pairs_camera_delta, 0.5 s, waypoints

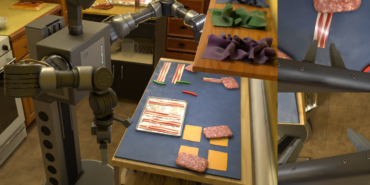R -119 206 1225, -1 86 51, 3 51 -86, 110. L 381 -112 1876, 22 87 44, -23 49 -84, 30. Base. Camera 916, 1 -86 -51

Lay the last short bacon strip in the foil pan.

R: position x=+0 y=+1 z=+0 | L: position x=+6 y=-4 z=+7 rotation rx=-0.2 ry=+0.3 rz=-0.4 | base forward=+0 left=+0 turn_left=+0.0
